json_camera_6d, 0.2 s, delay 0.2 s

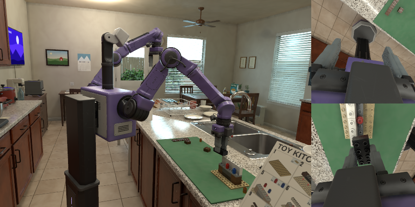R 314 219 1020, -3 98 19, -88 6 -47, 30. L 0 -272 1492, -3 98 18, 66 15 -74, 94. Base. Camera 523, 3 -98 -18
{"right": {"position": [0.314, 0.219, 1.020], "rotation": [0.472, 0.183, -0.862, -0.881, 0.060, -0.470], "gripper": 0.030}, "left": {"position": [0.000, -0.272, 1.492], "rotation": [0.751, -0.095, 0.653, 0.659, 0.152, -0.736], "gripper": 0.094}, "base": [0.000, 0.000, 0.000]}

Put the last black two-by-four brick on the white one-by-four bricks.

{"right": {"position": [0.348, 0.237, 0.970], "rotation": [0.313, 0.180, -0.933, -0.949, 0.028, -0.313], "gripper": 0.000}, "left": {"position": [0.000, -0.272, 1.493], "rotation": [0.751, -0.095, 0.653, 0.660, 0.152, -0.736], "gripper": 0.094}, "base": [0.000, 0.000, 0.000]}
